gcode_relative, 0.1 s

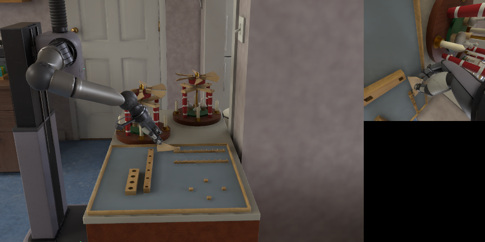R 463 -338 37, 63 -38 -68, 6 89 -45, 15, tips 12 26 105, 19 53 105, 5 53 105, -8 34 56. Base. Camera 508 -1607 598, 3 94 -35, 100 -3 -1

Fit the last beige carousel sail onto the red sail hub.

G91 G1 X0.0 Y0.0 Z0.0 A0.0 B0.0 C0.0 S14.9
